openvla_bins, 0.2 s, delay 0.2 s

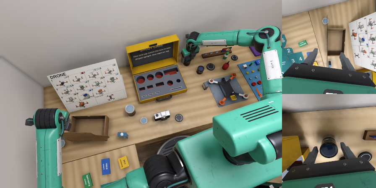R 339 -251 1229, 8 40 91, 93 -35 8, 73. L -351 162 785, -13 37 92, 16 -91 39, 72. Base. Camera 1097, -8 -40 -91

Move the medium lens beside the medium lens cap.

128 128 128 128 128 128 99 128 128 128 128 128 128 166 128 128 128
